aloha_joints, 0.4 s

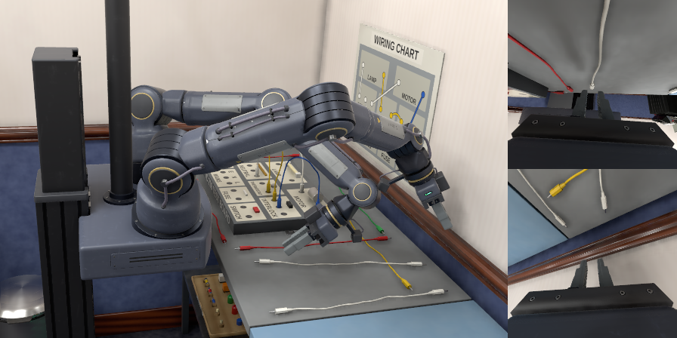R joints 20 55 35 75 -89 51 -109, 693 -267 150, 52 -23 -83, 40 92 0, 19. L joints -27 94 22 42 -13 101 39, 355 -149 48, -74 16 -65, -21 -98 0, 19. Torso joints 533. Base. Camera -102 -1333 750, 27 89 -37, 96 -27 6
[-0.480, 1.643, 0.377, 0.729, -0.224, 1.769, 0.675, 0.17, 0.348, 0.967, 0.613, 1.308, -1.548, 0.897, -1.907, 0.17, 0.533, 0.000, 0.000, 0.000]

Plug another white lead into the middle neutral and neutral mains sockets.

[-0.469, 1.587, 0.372, 0.948, -0.219, 1.619, 0.714, 0.17, 0.348, 0.967, 0.613, 1.308, -1.548, 0.897, -1.908, 0.17, 0.533, 0.000, 0.000, 0.000]
